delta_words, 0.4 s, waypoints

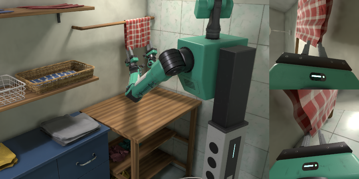R 122 477 2198, -12 -73 67, 59 -59 -54, 29. L -50 483 1995, -25 -77 58, -58 61 55, 29. Base. Camera 894, 0 38 92, 100 0 0

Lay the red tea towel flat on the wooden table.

R up 2 away 2 tipaway 0 L left 1 up 2 away 1 tipaway 0 B500500500
